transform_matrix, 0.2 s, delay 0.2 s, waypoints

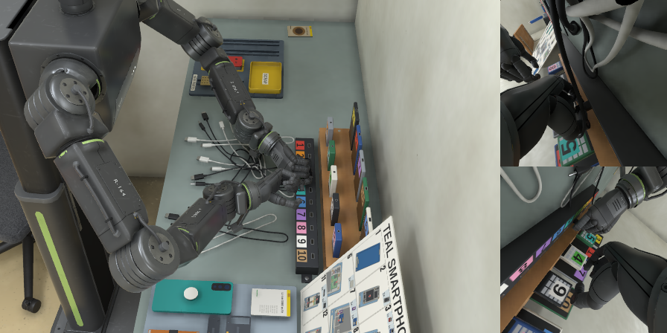R 522 -75 106, 98 -11 -14, 11 99 0, 14, tips 14 21 90, 14 58 91, 5 36 63, -9 33 55, -18 32 50. L 542 58 42, 93 11 -34, -11 99 1, 0, tips 12 -33 89, 14 -54 92, 5 -37 53, -9 -36 47, -18 -35 43. Base. Camera 491 -991 1109, -7 70 -71, 99 11 0
right matrix: -0.139 0.113 0.984 0.522 0.019 0.994 -0.112 -0.075 -0.990 0.003 -0.140 0.106; gripper: 0.014; thumb: 0.014 0.021 0.090; index: 0.014 0.058 0.091; middle: 0.005 0.036 0.063; ring: -0.009 0.033 0.055; little: -0.018 0.032 0.050
left matrix: -0.344 -0.109 0.933 0.542 -0.030 0.994 0.105 0.058 -0.939 0.009 -0.345 0.042; gripper: 0.000; thumb: 0.012 -0.033 0.089; index: 0.014 -0.054 0.092; middle: 0.005 -0.037 0.053; ring: -0.009 -0.036 0.047; little: -0.018 -0.035 0.043
base: 0.000 0.000 0.000

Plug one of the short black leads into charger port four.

right matrix: -0.138 0.113 0.984 0.522 0.019 0.994 -0.112 -0.075 -0.990 0.003 -0.139 0.106; middle: 0.005 0.036 0.062; ring: -0.009 0.034 0.056
left matrix: -0.342 -0.109 0.933 0.541 -0.026 0.994 0.106 0.059 -0.939 0.012 -0.343 0.042; gripper: 0.002; thumb: 0.014 -0.024 0.091; index: 0.015 -0.056 0.091; middle: 0.005 -0.038 0.059; ring: -0.009 -0.035 0.053; little: -0.018 -0.034 0.047
